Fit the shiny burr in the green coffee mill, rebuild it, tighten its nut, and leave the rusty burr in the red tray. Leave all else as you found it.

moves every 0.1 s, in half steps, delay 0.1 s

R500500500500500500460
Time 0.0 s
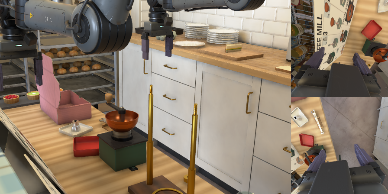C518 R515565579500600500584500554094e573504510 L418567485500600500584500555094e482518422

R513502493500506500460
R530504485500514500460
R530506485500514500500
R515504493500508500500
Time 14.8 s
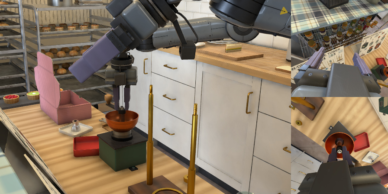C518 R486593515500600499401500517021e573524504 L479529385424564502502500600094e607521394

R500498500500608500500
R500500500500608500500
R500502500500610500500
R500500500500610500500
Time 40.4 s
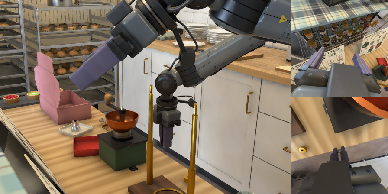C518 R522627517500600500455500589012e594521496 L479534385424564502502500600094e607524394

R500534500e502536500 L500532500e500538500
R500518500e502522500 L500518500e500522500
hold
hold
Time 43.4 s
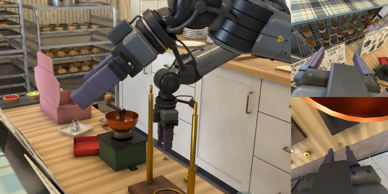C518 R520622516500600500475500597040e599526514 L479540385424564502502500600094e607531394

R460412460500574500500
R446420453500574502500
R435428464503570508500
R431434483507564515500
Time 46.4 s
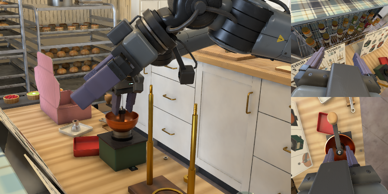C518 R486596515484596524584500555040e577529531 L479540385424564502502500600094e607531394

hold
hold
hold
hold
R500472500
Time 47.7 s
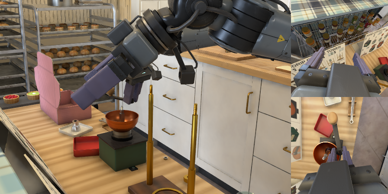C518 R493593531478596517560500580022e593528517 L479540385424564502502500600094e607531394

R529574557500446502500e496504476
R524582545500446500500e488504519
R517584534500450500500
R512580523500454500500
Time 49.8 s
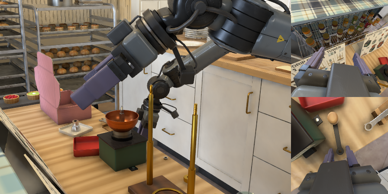C518 R500636546472596496485500599040e582530525 L479540385424564502502500600094e607532394

R500410498
R490400497498508502500
R474400496494518503500e509504469
R447412489489530507500e480516456
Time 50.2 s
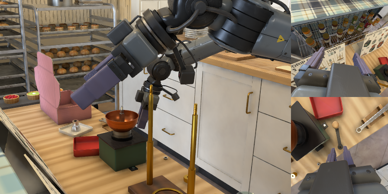C518 R499618546471596496488500599026e590528523 L479540385424564502502500600094e607532394

R425426483487540511500
R435434466487542511500
R465442450489540511500
R500454440491536511500
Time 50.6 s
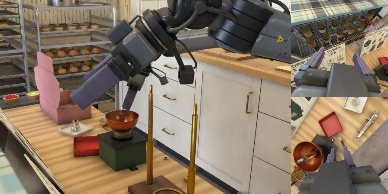C518 R486600541463593497514509599026e585532512 L478539385423564502502500600094e607532394

R522468440493532511500
R525496454495526510500
R517524469497516506500
R510536485500508502500
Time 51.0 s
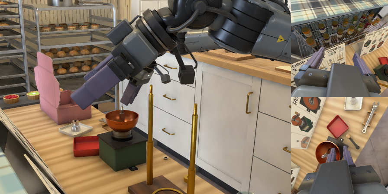C518 R489594529456590501537517592026e595529499 L479540385424564501502500600094e607532394

R502536496
R500530500
R500522500500500500474
R500512500
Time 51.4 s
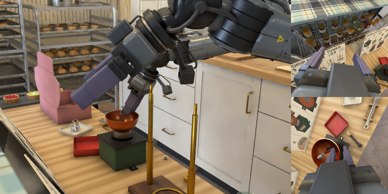C518 R490601527455589503540517590026e597528499 L479540385424564502502500600094e607532394

R500504500
hold
hold
hold
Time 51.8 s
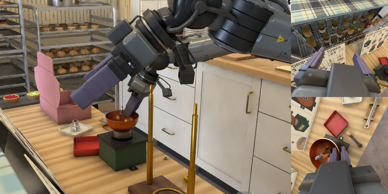C518 R490603527455589503540517590007e596528500 L479540385424564502502500600094e607532394

hold
hold
R502478502
R502456502
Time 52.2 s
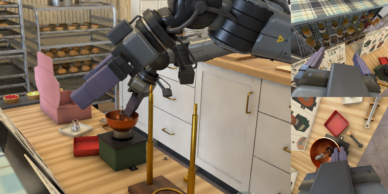C518 R490603527455589502540517590006e596528500 L479540385424564502502500600094e607532394

R500438502e510494499
R498432500500500502500e513494515
R498428500e507498509
R498428500e495502491
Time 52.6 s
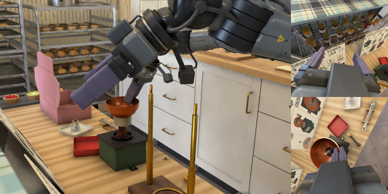C518 R490589527455589503540516590006e599527500 L479540385424564502502500600094e607531394

R496428498e486506497
R496430498e478510500
R501434492498498502500e472512503
R504446478498494500500e476508516
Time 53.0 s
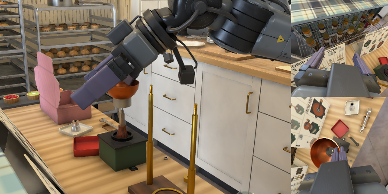C518 R490574527455589503539517590006e597528500 L479540385424564502502500600094e607532394

R510482463500490500500e517492528
R515522445498486500500e560476528
R526556434498482500500e575464533
R532576437498480502500e569460537
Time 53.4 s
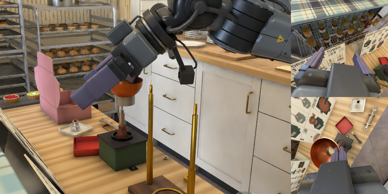C518 R493573518456590499532516593006e600526505 L479540385424564502502500600094e607531394

R545588452498478502500
R555590467500478502500
R564586486500478500500
R566582502498480500500
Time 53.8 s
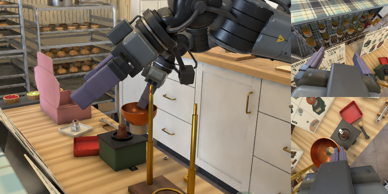C518 R503592508456589492516516597006e612519512 L479540385424564502502500600094e607531394

R559578512498482500500
R549576511498482500500
R536570505498484500500
R524562504500488500500
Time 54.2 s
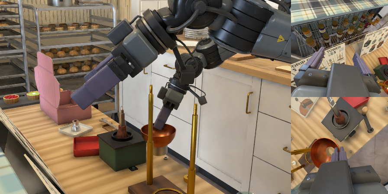C518 R515610510457589486503517598006e616515517 L479540385424564502502500600094e607531394

R514554503500492500500
R508546503
R504538502
R500532500498500500520
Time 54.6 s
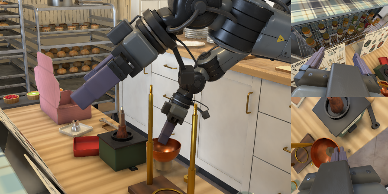C518 R518621511458589484498517599006e612518519 L479540385424564502502500600094e607531394

R500518498
hold
hold
hold
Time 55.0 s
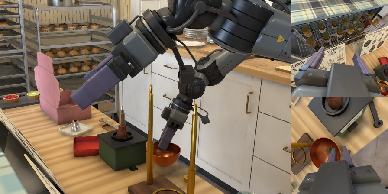C518 R518625511458589483498517598026e610519519 L479540385424564502502500600094e607531394

hold
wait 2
R500476500500500500516
R498452502
R486434503504506500500
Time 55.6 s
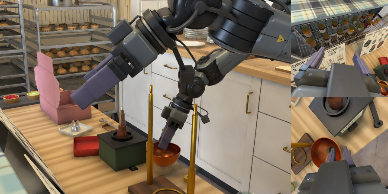C518 R518623511458589483498518598026e611518519 L479540385424564502502500600094e607531394

R472422503506512501500
R455416504506516499500
R445416509508520499500
R437418508508522499500
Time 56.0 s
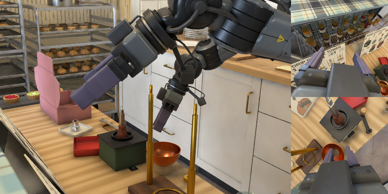C518 R512606512457590490505514599042e615516517 L479540385424564502502500600094e607531394

R435424506508522499500
R431432507508522499500
R431446507508520499500
R439480506508518499500
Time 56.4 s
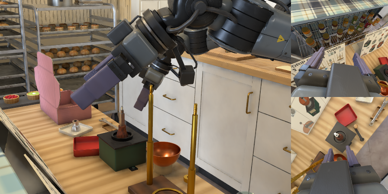C518 R498589513458590502522508597042e609521514 L479540385424564502502500600094e607531394

R449516505506516499500
R465548505506514499500
R482566504506514499500
R494568503504512498500
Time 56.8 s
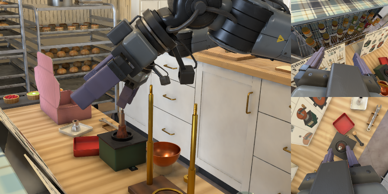C518 R486591515459591512534503594042e597526519 L479540385423564501502500600094e607531394

R496560502504508498500
R498552500
R500544500
R502536500
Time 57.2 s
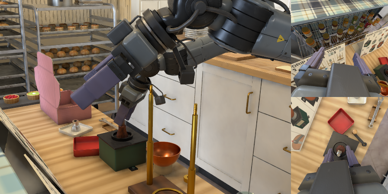C518 R485605515462591517540499592042e591529520 L479539385424564501502500600094e607531394

R502526500
R500512500
hold
R500500500
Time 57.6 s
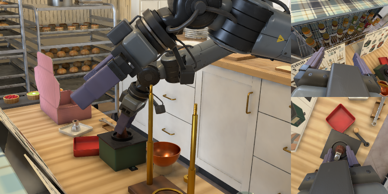C518 R486611515462591517540499592042e590529518 L479540385424564502502500600094e607531394

R500500500500500500460
R500500500500500500460
R500500500500500500460
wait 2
R500500500500500500465
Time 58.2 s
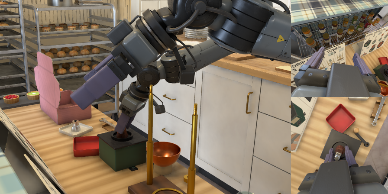C518 R485611515461591517540500592028e590529518 L479540385424564502502500600094e607531394

hold
hold
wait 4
R500478500
R500456500
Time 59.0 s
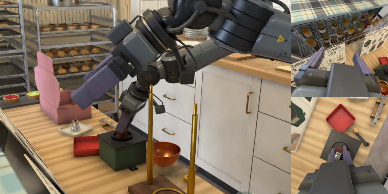C518 R486610515462591517540499592023e590529518 L479540385424564502502500600094e607531394

R500442502
R500434500
R500430500
R500432500
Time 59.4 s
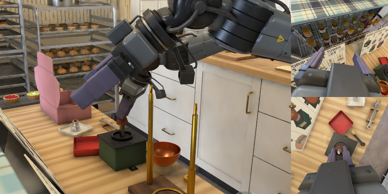C518 R486597515461591517540500592023e593528521 L479540385424564502502500600094e607531394

R500434500
R498438502
R483458510500494500500
R468482519500486500500
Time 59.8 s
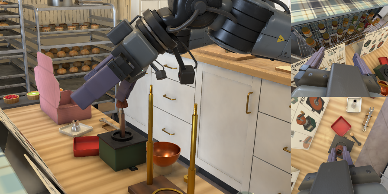C518 R485583516461591517539500592023e593526526 L479540385424564502502500600094e607531394

R451510529500472500500
R440528538500460502500
R436542542500454500500
R431550544500448500500
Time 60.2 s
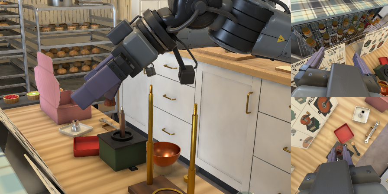C518 R474586522459591507516500599023e588531507 L479539385424564501502500600094e607531394

R429552545500446500500
R432550542498450500500
R446540535500462500500
R461528526500478500500
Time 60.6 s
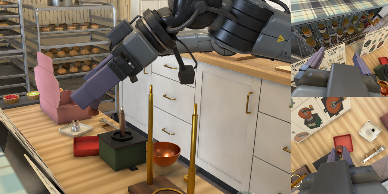C518 R459598532459591491479500598023e565535507 L479539385423564501502500600094e607531394

R483518514500490500500
R493506505
hold
hold
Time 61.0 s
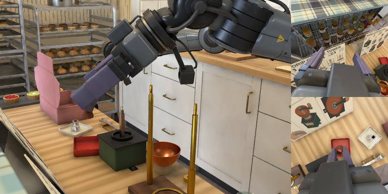C518 R455601535460591488471500596023e557534513 L479540385424564502502500600094e607531394

hold
R500506500e500508496 L500506500e500508500
R500520500e500522496 L500520500e500522500
R500536500e500536498 L500538500e500536500
R500546500e500542500 L500548500e502542500
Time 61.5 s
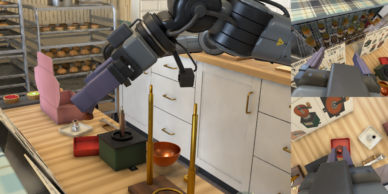C518 R455603535460591488471500596023e557536512 L479542385424564502502500600094e607533394

R500550500e502542502 L500550500e502542500
R500544500e502540502 L500546500e502540500
R500532500e500540498 L500534500e498540500
R500518500e500532496 L500518500e496532500
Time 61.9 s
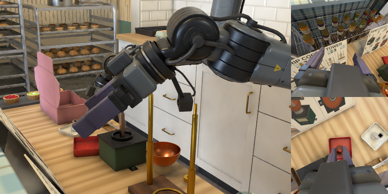C518 R455614535460591488472500596023e557545513 L479552385423564502502500600094e607543394

Le496514500
hold
hold
hold
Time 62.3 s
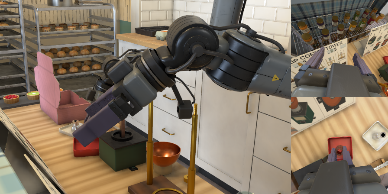C518 R455616535460591488472500596023e557549512 L479554385423564502502500600094e606547394

R500516500
R500532498
R502542498
R502544498
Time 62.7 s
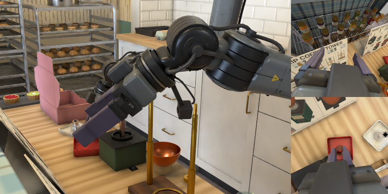C518 R455620534460591488472500596023e557549513 L479555385424564502502500600094e607547394

R502540500
R500532500
R500524500
R500518500500500500519
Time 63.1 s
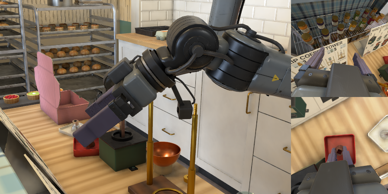C518 R455629534460591488471500596023e556549515 L479555385424564502502500600094e607547394

hold
hold
R500502500
hold
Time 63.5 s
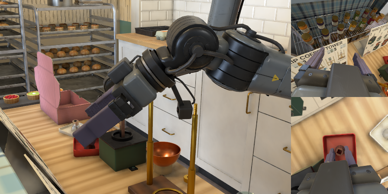C518 R455631534460591488471500596040e556548516 L479555385424564502502500600094e607547394

hold
hold
hold
R500482500
R498464504500502500500
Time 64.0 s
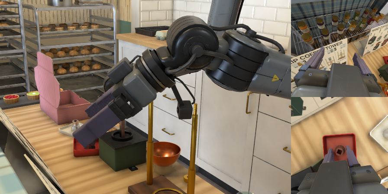C518 R455631534460591488471500596042e555548516 L479555385424564502502500600094e607547394

R490460519500506500500
R480460540500512500500
R465464569500518500500
R457472588500524500500
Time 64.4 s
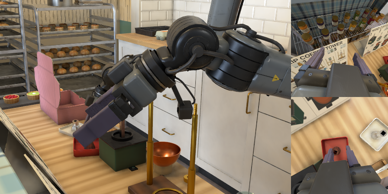C518 R452622540459591491478500598042e555548516 L479555385424564502502500600094e607547394

R455478596500526500500
R455482596500526500500
R455486592500526500500
R459488586500524500500
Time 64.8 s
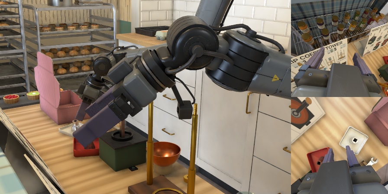C518 R442617561458591499497500600042e543545524 L479555385424564502502500600094e607547394

R470492565500516500500
R480496542500508500500
R490498521502504500500
R497498508
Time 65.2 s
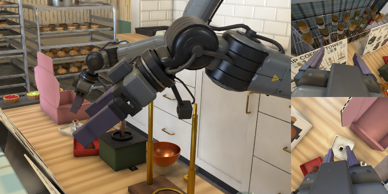C518 R436616574458591503508501600042e534539531 L479555385423564502502500600094e607547394

hold
hold
hold
R500518500
R502534500
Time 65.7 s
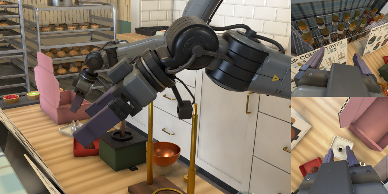C518 R436616575458591504508500600042e533539532 L479555385424564502502500600094e607547394

R502542500
R502544500
R500540500
R500534500
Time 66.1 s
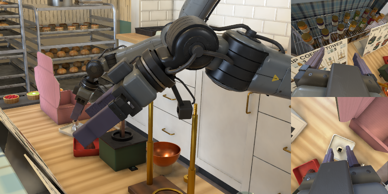C518 R436625575458591504508500600042e530537533 L479555385424564502502500600094e607547394

R500526498
R500518500
hold
R500502500
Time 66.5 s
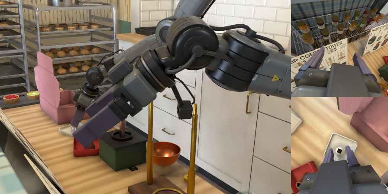C518 R436631575458591504508500600042e526534535 L479555385424564502502500600094e607547394

hold
R502502498498500500460
R500500500498500500460
R500498502500500500460
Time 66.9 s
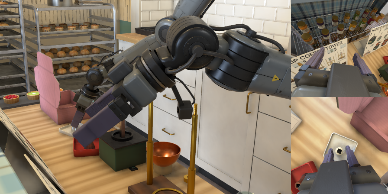C518 R436631574458591503508500600042e526534535 L479555385424564502502500600094e607547394

R500500500
R502502498500500500473
hold
hold
